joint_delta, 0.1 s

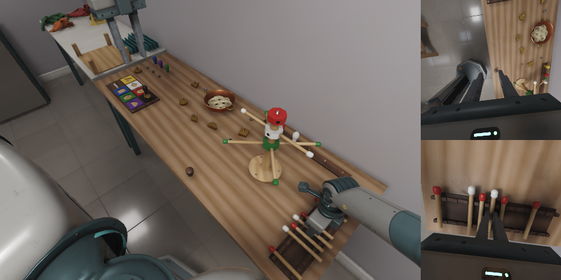R joints 85 63 -121 103 -102 56 153, 511 -438 27, 0 0 -100, 95 -31 0, 11. L joints 128 42 -103 108 120 -93 136, 521 210 498, 0 0 -100, 95 -31 0, 44. Torso joints 762. Base. Camera 113 -325 803, 56 39 -74, 52 -85 -5

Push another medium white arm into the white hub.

R544516505544513544480489 L500501500501500500500500 B500500500
